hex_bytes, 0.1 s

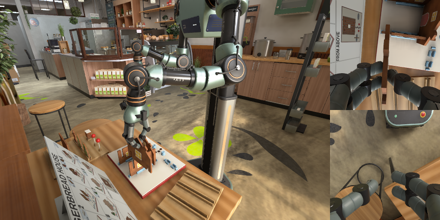R -180 286 1084, 0 100 0, 26 0 -97, 17, tips 0 -18 146, 12 17 147, -12 17 147. L -103 334 465, -6 100 0, 69 5 72, 0, tips 0 9 145, 12 -8 146, -12 -8 147. Base. Camera 546, -1 42 91, 100 2 0

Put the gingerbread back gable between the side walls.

7FE7FB802800800800DC180080080080080080080080080092280B7EA800803816FFF800800800800800800800800800800800800
